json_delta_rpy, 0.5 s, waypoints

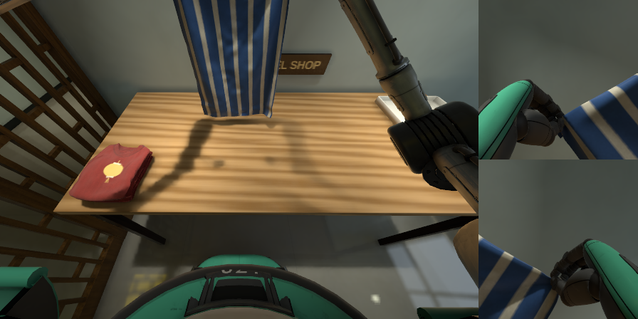R 715 -114 1286, 81 2 -59, 59 1 81, 0, tips 17 48 120, 20 59 126, 3 55 124, -12 52 122, -27 54 110. L 714 171 1288, 80 -16 -58, -57 11 -81, 0, tips 13 -48 121, 17 -59 126, 3 -53 124, -13 -49 122, -27 -51 109. Base. Head 0 48. Camera 117 0 1324, 60 0 -80, 0 -100 0

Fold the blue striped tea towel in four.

{"right": {"position": {"x": -0.2, "y": 0.1, "z": 0.2}, "thumb": {"thumb_x": 2.1, "thumb_y": 18.6, "thumb_z": -9.9}, "index": {"index_x": -0.6, "index_y": -18.2, "index_z": -7.2}, "middle": {"middle_x": 0.7, "middle_y": -5.8, "middle_z": -3.0}, "ring": {"ring_x": 0.0, "ring_y": -0.1, "ring_z": 0.0}, "little": {"little_x": 0.1, "little_y": 0.0, "little_z": 0.0}}, "left": {"position": {"x": -0.2, "y": 0.0, "z": 0.2}, "thumb": {"thumb_x": 5.5, "thumb_y": -20.1, "thumb_z": -10.7}, "index": {"index_x": 2.5, "index_y": 21.7, "index_z": -9.0}, "middle": {"middle_x": 1.2, "middle_y": 5.9, "middle_z": -2.9}, "ring": {"ring_x": 0.0, "ring_y": 0.1, "ring_z": 0.0}, "little": {"little_x": 0.1, "little_y": 0.0, "little_z": 0.0}}, "base": {"forward": -0.1, "left": -0.1, "turn_left": 0.0}}
